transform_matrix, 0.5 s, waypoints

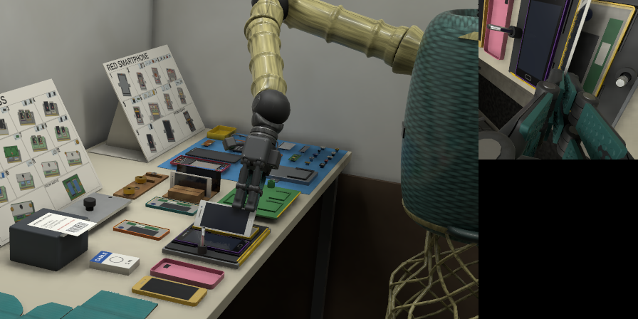R 539 224 882, 13 56 -82, -18 -80 -57, 2. Base. Camera 372 1862 1494, 11 -95 -30, -99 -13 7
matrix: 0.976 -0.176 0.128 0.539 -0.218 -0.802 0.557 0.224 0.004 -0.571 -0.821 0.882; gripper: 0.002
base: 0.000 0.000 0.000

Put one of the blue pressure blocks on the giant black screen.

matrix: 0.976 -0.176 0.127 0.539 -0.217 -0.802 0.557 0.220 0.003 -0.571 -0.821 0.878; gripper: 0.014
